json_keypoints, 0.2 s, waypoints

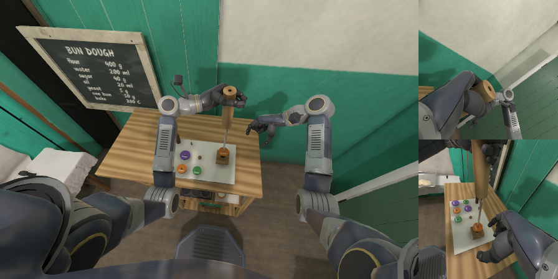R 503 -130 276, -32 27 -91, 65 76 0, 44, tips 15 6 124, 15 87 126, 6 44 74, -10 40 66, -21 39 59. L 503 -41 464, -30 -95 1, -95 30 -8, 3, tips 15 -32 124, 20 -50 125, 4 -52 123, -12 -48 122, -29 -57 109. Base. Head 8 54. Camera 107 10 781, 58 8 -81, 14 -99 0
{"right": {"points": [541.4, -162.6, 385.1, 481.8, -154.9, 276.4, 523.3, -105.7, 276.2], "thumb": [15.2, 6.0, 124.4], "index": [15.5, 87.1, 125.6], "middle": [6.0, 43.8, 74.1], "ring": [-10.0, 40.3, 65.9], "little": [-21.5, 39.4, 59.4]}, "left": {"points": [539.8, 73.5, 463.1, 492.3, -37.3, 462.9, 514.6, -44.4, 464.8], "thumb": [14.6, -32.3, 123.6], "index": [20.5, -50.0, 124.9], "middle": [4.2, -51.6, 123.3], "ring": [-12.4, -47.6, 121.9], "little": [-28.9, -57.3, 109.0]}, "base": [0.0, 0.0, 0.000], "head": [0.141, 0.942]}

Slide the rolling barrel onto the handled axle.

{"right": {"points": [541.4, -162.7, 385.1, 481.7, -155.0, 276.4, 523.4, -105.6, 276.2], "thumb": [15.2, 5.7, 124.4], "index": [15.5, 87.6, 125.6], "middle": [6.0, 43.7, 73.3], "ring": [-10.0, 40.2, 65.8], "little": [-20.9, 39.6, 58.9]}, "left": {"points": [542.6, 70.1, 460.5, 496.8, -41.2, 460.6, 515.8, -47.2, 461.8], "thumb": [15.9, -45.9, 119.8], "index": [19.9, -42.3, 122.4], "middle": [4.2, -52.3, 123.8], "ring": [-12.4, -47.5, 121.9], "little": [-29.0, -56.9, 108.9]}, "base": [0.1, -0.1, 0.000]}
